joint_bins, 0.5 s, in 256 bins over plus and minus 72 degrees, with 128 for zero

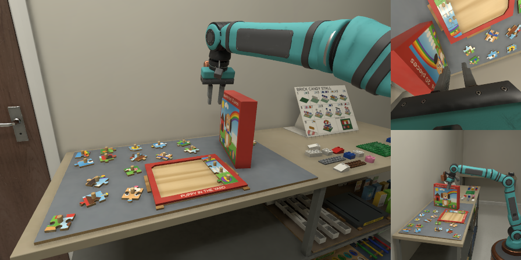R joints -31 9 73 -6 83 22, 705 355 262, 27 4 -96, -14 99 0, 28. Camera -70 429 400, 95 0 -31, 0 -100 1

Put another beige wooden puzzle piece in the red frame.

144 136 104 134 151 112 66
